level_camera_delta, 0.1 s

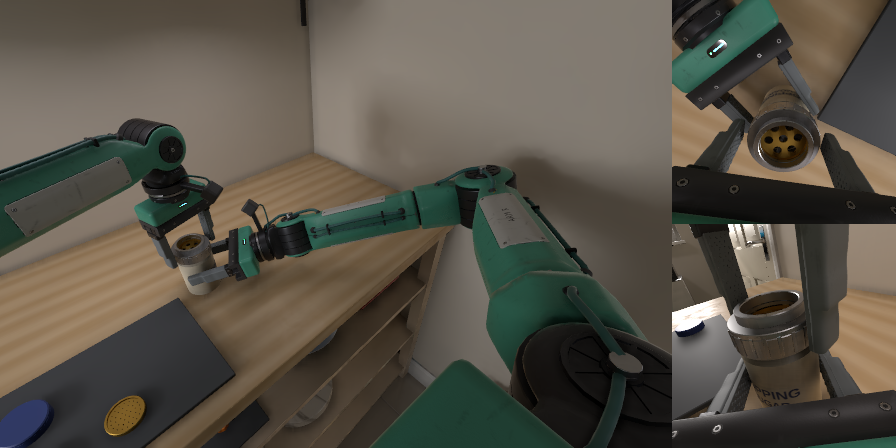R -281 453 451, -95 18 -25, -26 0 97, 65. L -280 401 451, 0 100 0, -49 0 -87, 80. Base. Camera 505, 0 61 79, 100 0 0

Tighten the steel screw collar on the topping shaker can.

R500503500500500499490 L500500501500499500500 B500500500
